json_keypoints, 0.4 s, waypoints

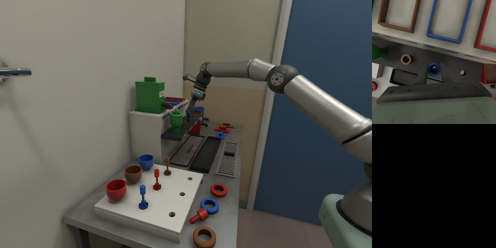R 698 -337 210, 35 12 -93, 32 -95 -1, 31. Base. Camera 438 548 437, 28 -91 -31, -95 -31 3
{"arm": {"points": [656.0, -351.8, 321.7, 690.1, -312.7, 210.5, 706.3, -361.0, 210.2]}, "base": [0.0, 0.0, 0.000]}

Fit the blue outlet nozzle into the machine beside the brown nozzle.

{"arm": {"points": [658.0, -356.9, 321.5, 694.2, -323.0, 210.4, 707.1, -361.7, 210.2]}, "base": [-0.2, 0.0, 0.000]}
